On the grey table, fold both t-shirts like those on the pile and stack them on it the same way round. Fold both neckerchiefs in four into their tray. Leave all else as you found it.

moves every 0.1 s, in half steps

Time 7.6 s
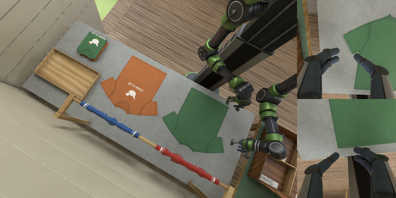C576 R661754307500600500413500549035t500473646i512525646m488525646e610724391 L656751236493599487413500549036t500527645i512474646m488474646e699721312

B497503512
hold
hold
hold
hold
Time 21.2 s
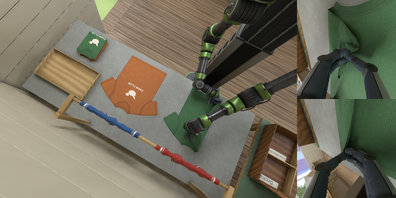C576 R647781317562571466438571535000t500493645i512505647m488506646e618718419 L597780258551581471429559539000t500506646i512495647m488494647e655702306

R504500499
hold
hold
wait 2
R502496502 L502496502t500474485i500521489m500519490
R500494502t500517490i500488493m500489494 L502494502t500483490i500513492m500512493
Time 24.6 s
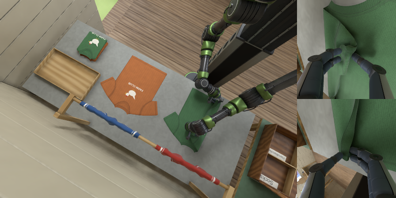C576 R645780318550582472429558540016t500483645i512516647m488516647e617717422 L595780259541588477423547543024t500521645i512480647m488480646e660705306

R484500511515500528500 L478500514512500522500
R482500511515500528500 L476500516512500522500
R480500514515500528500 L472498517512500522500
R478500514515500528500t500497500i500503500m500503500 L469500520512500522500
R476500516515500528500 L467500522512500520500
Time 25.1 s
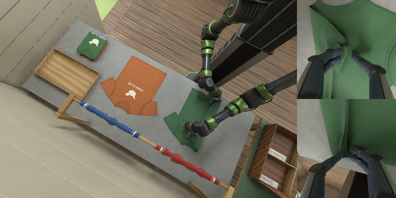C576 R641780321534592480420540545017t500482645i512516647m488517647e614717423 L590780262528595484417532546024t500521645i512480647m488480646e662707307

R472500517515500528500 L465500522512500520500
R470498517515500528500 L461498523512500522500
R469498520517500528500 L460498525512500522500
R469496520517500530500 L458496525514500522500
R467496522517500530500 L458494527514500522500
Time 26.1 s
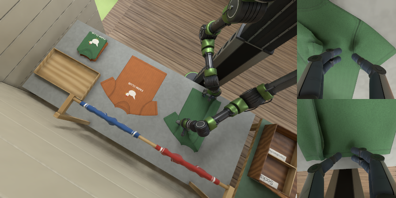C576 R627779328501600499413502549022t500480645i512519647m488519647e612717423 L574778271501600499413502549024t500521645i512480647m488480646e662707306

R469460520 L474458517
R471450519500500502500 L478452514
R477448518 L484450511
R480452514 L489454508
R486460511 L495462505
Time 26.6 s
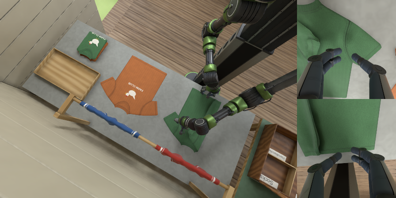C576 R621770332500600499413500549022t500480645i512519647m488519647e616716426 L569770273500600500413501549024t500521645i512480647m488480646e660706307

hold
L500486502
R500494502 L500494502
hold
hold
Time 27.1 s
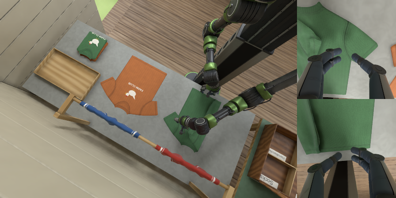C576 R620767332500600500413500549022t500480645i512519647m488519647e617715426 L569767274501600500413501549024t500521645i512480647m488480646e659706307

hold
L513498496503500504500
L525498492503500506500
L544500482506500509500
L556500474506500513500
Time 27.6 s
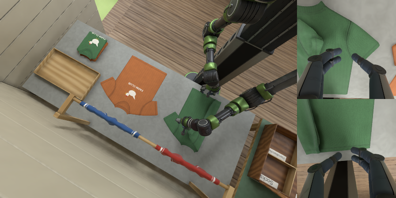C576 R620767332500600500413500549022t500480645i512519647m488519647e617715426 L572767272498600502413497549024t500521645i512480647m488480646e662707307

L570504468509500517500
L577504463511500518500
L581508462512500520500
L580508460512500520500
L579512462512500520500
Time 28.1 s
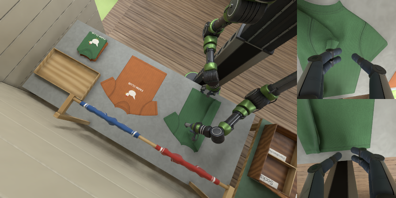C576 R620767332500600500413500549022t500480645i512519647m488519647e617715426 L585768266486599508414484548024t500521645i512480647m488480646e675714307

L578514460512500520500
L578522458509500519500
L574532461509500515500
L558542470506500511500
L535548482505500507500
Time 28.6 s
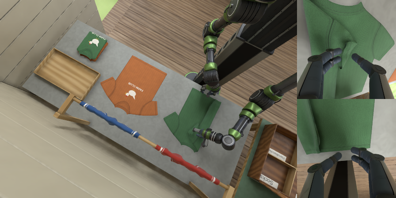C576 R620767332500600500413500549022t500480645i512519647m488519647e617715426 L599774258474596514417471547024t500521645i512480647m488480646e684717307

L513546494503500506500
L500542502
L495528505
hold
hold
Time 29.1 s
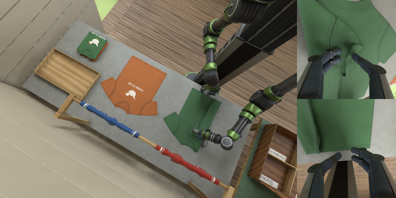C576 R620767332500600500413500549022t500480645i512519647m488519647e617715426 L599781258473595516417469546024t500521645i512480647m488480646e684716306

hold
hold
L497500505
L489500508
L478500514
L471498519
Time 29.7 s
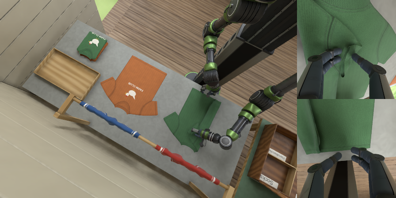C576 R620767332500600500413500549022t500480645i512519647m488519647e617715426 L597781259473595515417469546025t500521645i512480647m488480646e683716306

L463498522
L460500525
L458500525
L460500525
L462498525
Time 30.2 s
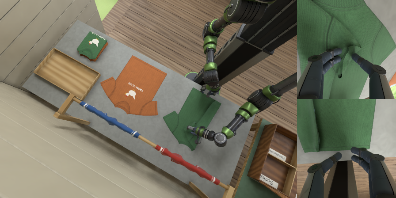C576 R620767332500600500413500549022t500480645i512519647m488519647e617715426 L590781263473595515417469546025t500521645i512480647m488480646e680715306

L464498524
L465500522
L467500520
L469498520
L471498519
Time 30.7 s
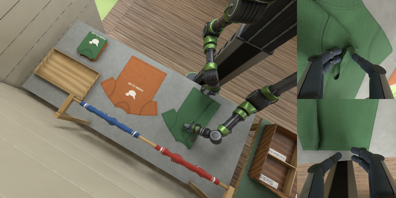C576 R620767332500600500413500549022t500480645i512519647m488519647e617715426 L583781267473595515417469546025t500521645i512480647m488480646e676714306

L474494517
L476490516
L480480514
L480472514
L482462511
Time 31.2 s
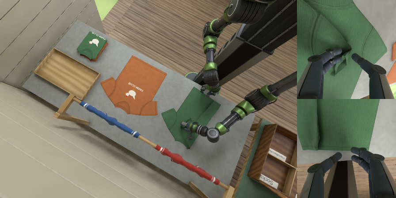C576 R620767332500600500413500549022t500480645i512519647m488519647e617715426 L578778270473595515417469546025t500521645i512480647m488480646e674713306

L486460511
L489464508
L493470507
L497480505
hold
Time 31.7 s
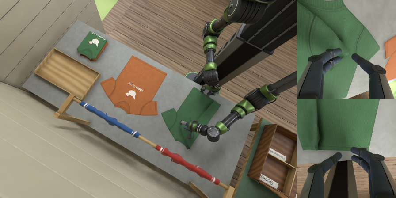C576 R620767332500600500413500549022t500480645i512519647m488519647e617715426 L576772271473595515417469546025t500521645i512480647m488480646e673713307

hold
hold
hold
R487500508t500497500i500503500m500503500 L514496500498500498500t500502500i500498500m500498500
R468498516 L529492501497500496500
R441498524 L549486502497500494500m500499500
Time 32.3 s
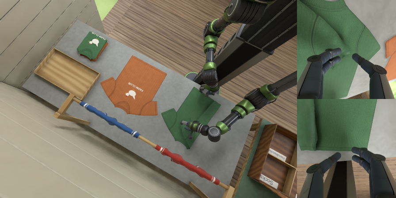C576 R617767333500600500413500549027t500477645i512521647m488521647e619715427 L578772271474595515417470547028t500523645i512479647m488478646e674713308

R420496528 L564480507497500494500
R401496529 L577476513495500493500
R389496525 L585476522494500491500
R385496518 L585478532494500491500
R384494508 L580480543494500491500
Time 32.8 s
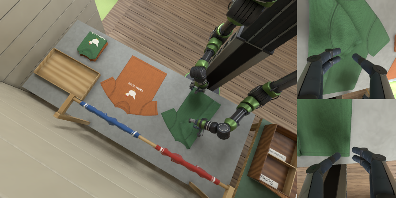C576 R598766338500600499413501549028t500477645i512522647m488522647e632716419 L593768274478597511415476547028t500523645i512478647m488478646e684719314

R390494496 L571482557494500491500
R394492486 L560482569494500489500
R394492473 L555484584494500489500
R392488460 L553486596494500489500
R391488444 L555488608496500489500
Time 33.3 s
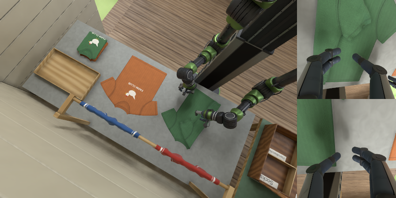C576 R577765333500600499413501549028t500477645i512522647m488522647e626722402 L604765289485599507414483548028t500523645i512478647m488478646e696723325

R393488431 L554488615496500489500
R401488421 L552490617494500489500
R413490416 L548494616494500489500
R426492411 L540496613494500489500
R438494409 L527498611496500489500
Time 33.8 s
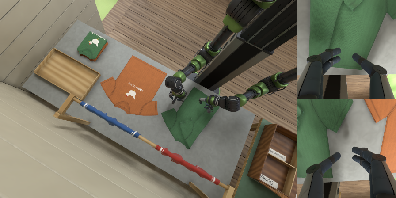C576 R559764318500600500413500549028t500477645i512522647m488522647e608724385 L613763310493600503413492549028t500523645i512478647m488478646e709724335

R446496408 L507498612496500490500
R452496409 L489500615496500490500
R461498411 L472500612497500492500
R466498419 L466500607497500492500
R476498431 L465498591497500494500
